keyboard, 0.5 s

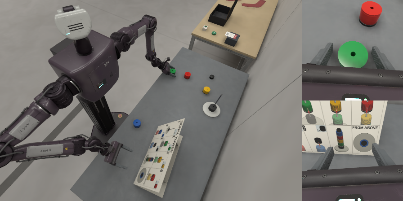R -105 947 207, 78 58 -22, -27 0 -96, 85. L 239 1116 1012, 81 58 3, 4 -1 -100, 86. Base. Camera 1937, 2 85 53, 100 -3 0

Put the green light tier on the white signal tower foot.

L> w1 x36
